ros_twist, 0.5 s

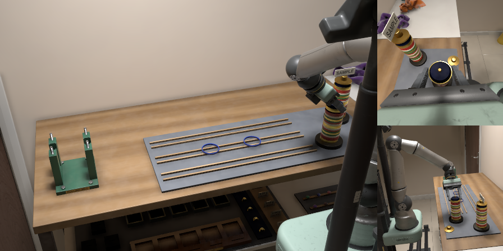R 369 -104 158, 6 -71 -71, -100 -8 0, 59. Camera -667 688 856, 81 -23 -53, -29 -96 -2

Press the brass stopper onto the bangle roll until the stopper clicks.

twist: {linear: {x: 0.001, y: 0.002, z: -0.009}, angular: {x: 0.00, y: 0.00, z: 0.00}}
gripper: {position: 0.072}
